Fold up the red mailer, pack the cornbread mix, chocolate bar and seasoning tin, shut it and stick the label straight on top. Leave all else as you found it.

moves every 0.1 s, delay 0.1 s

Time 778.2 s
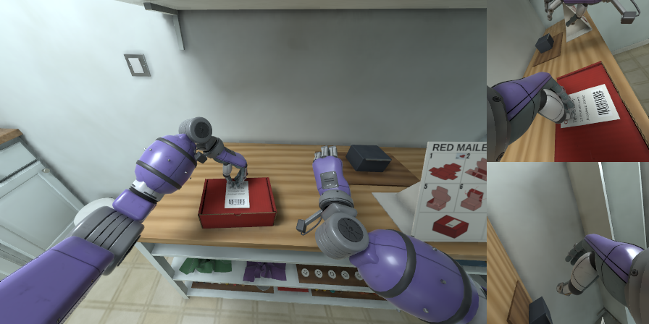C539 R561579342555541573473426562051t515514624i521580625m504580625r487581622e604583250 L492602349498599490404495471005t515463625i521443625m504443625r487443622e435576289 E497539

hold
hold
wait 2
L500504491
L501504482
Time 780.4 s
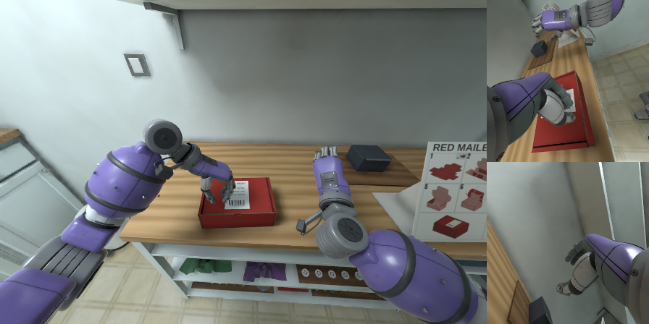C539 R561579342556541572473426562051t515514624i521580625m504580625r487581622e604583250 L480592325497599489404494471016t514469625i521438625m504438625r487437622e420582278 E497539

L476490496t500506500i500494500m500494500r500494500e480492494
L476490496t500501500i500499500m500499500r500499500e477488494
L476490496t500507500i500493500m500493500r500493500e478488494
L476491497t500501500i500499500m500499500r500499500
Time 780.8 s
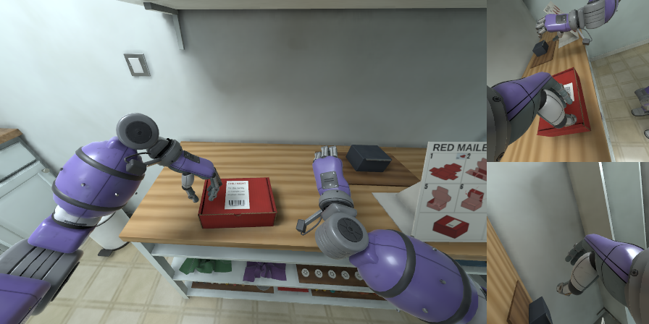C539 R561579342556541572473426562051t515514624i521580625m504580625r487581622e604583250 L470588323497599489404494471025t515473625i521433625m504433626r487433622e412579276 E497539

L477491497t500506500i500494500m500494500r500494500
L477490496t500501500i500499500m500499500r500499500e482490492
L477491496t500507500i500494500m500494500r500494500e482489492
L476491496t500501500i500499500m500499500r500499500e484490492
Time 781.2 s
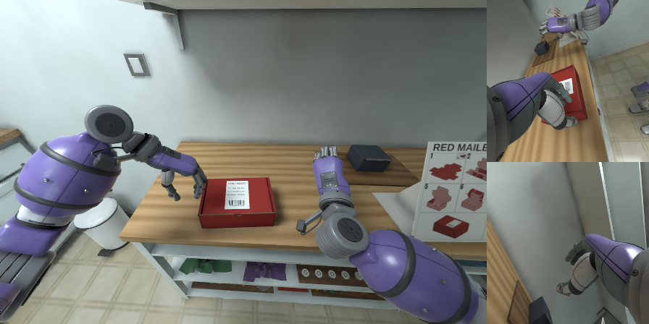C539 R561579342556541572473426562051t515514624i521580625m504580625r487581622e604583250 L460584322497599489404494471033t515477625i521429625m504429626r487428622e404575273 E497539

L477491497t500506500i500494500m500494500r500494500e483488491
L478491497t500507500i500493500m500493500r500493500e481485490
L486494498e487489493
L494498499
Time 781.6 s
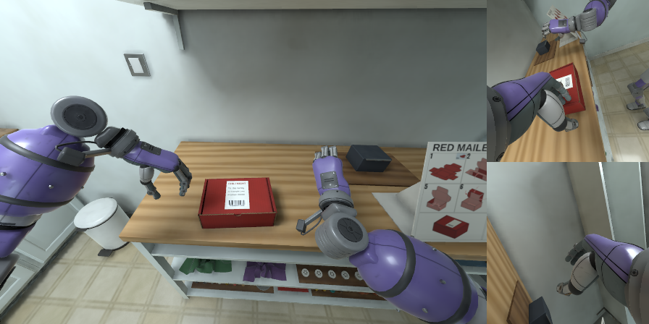C539 R561579342556541572473426562051t515514624i521580625m504580625r487581622e604583250 L451580321497599489404494471047t515484625i521422625m504422626r487421622e397570269 E497539

L499500500
hold
hold
hold
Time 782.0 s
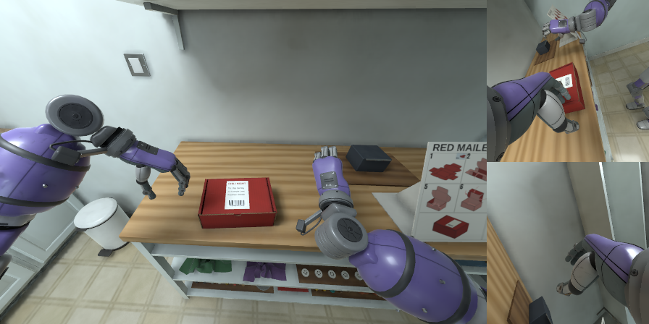C539 R561579342556541572473426562051t515514624i521580625m504580625r487581622e604583250 L450580321497599489404494471052t515486625i521420625m503420626r487419622e396569269 E497539

hold
hold
hold
hold
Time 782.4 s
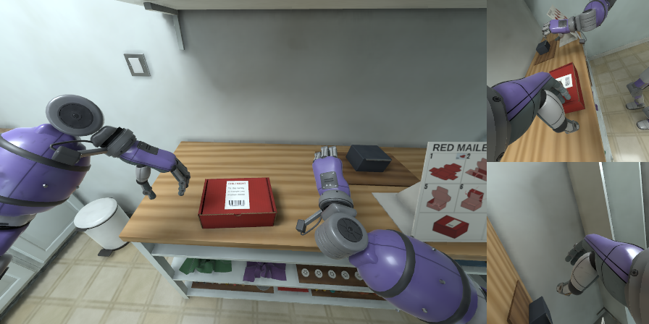C539 R561579342556541572473426562051t515514624i521580625m504580625r487581622e604583250 L450580321497599489404494471052t515486625i521420625m503420626r487419622e396569269 E497539

done
